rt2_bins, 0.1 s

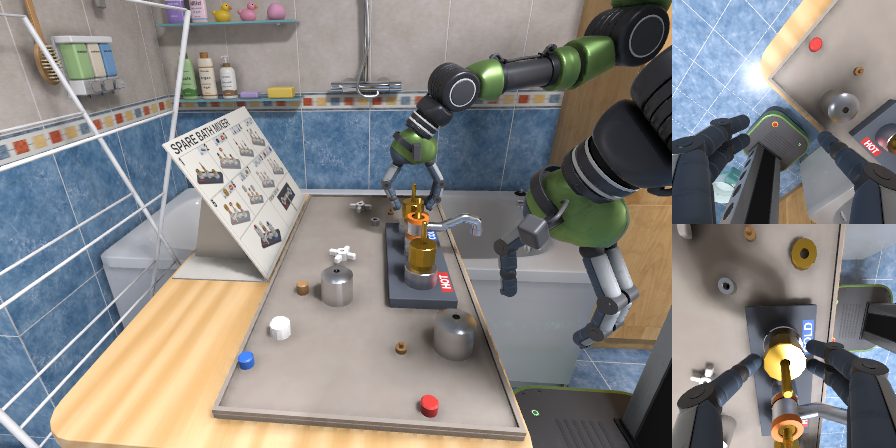R 532 -98 103, -5 -1 -100, -100 -8 5, 49, tips 0 -34 146, 12 32 147, -12 32 146. L 419 294 143, 0 0 -100, 61 -79 0, 74, tips 0 46 145, 12 -45 146, -12 -45 147. Base. Camera 606 650 406, 11 -90 -43, -99 -11 -3

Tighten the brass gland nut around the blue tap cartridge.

0 128 128 128 128 128 118 175 128 130 128 128 126 128 128 126 128 128 128 128 128 128 128 106 128 128 128 128 128 128 128 128 128 128 128 128
